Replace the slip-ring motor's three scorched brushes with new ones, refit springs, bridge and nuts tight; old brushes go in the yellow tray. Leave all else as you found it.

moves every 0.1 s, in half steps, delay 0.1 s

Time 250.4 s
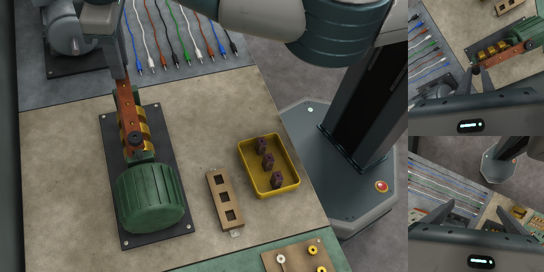C558 R514595459500600500551500414128e492554535 L461647379500600500493500400024e537577339

L504498498500498500510
hold
hold
hold
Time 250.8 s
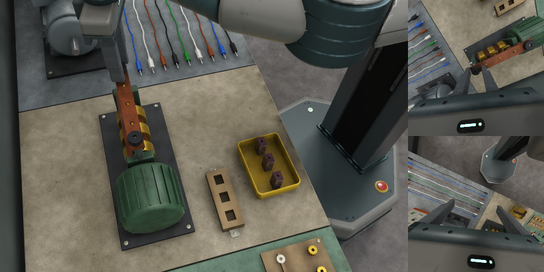C558 R514595458500600500551500414128e492554535 L461647378500600500494500400034e537577339

L503496502500492500500
L503496502499454502500
L503496499499410502500e498492508
L503498499500380500500
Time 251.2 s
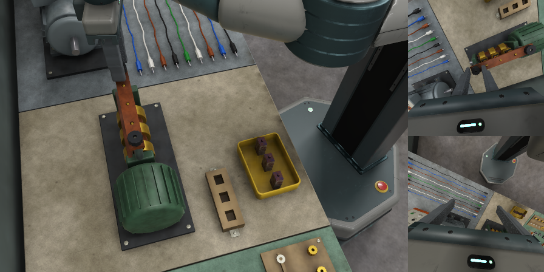C558 R514595459500600500551500414128e492554535 L461647379500600499517499402034e537576339

L503498499502368501500
L503498499502364501500
L503498499500364500500
L505498499500364500500
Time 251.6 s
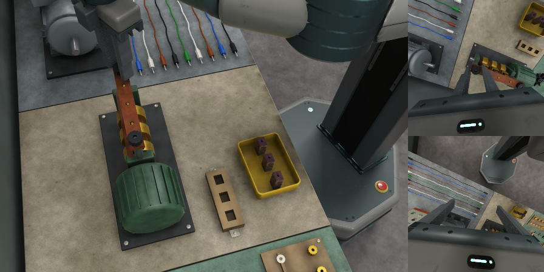C558 R514595458500600500551500414128e492554535 L461647379500600500583500445034e537575339

L504498500500364500500
L503496499499362502500
L503496499499362502500e498488511
L504498500500364500500
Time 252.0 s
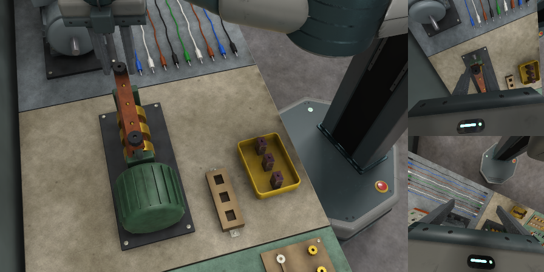C558 R514595458500600500551500414128e492554535 L461647379500600499599500514034e537574340

L504498500502364501500
L503498499502364501500
L504498498499362502500
L503498499500362500500
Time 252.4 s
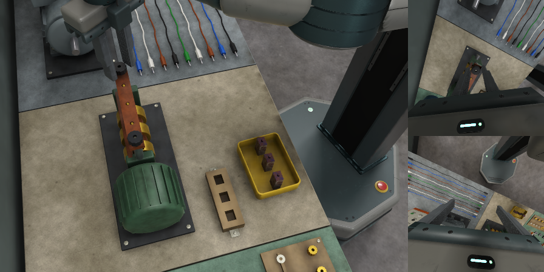C558 R514595459500600500551500414128e492554535 L461647379500600500557500582034e537572340

L504498500500364500500
L503498499500364500500
L503498499500364500500e500486512
L503496499499364502500
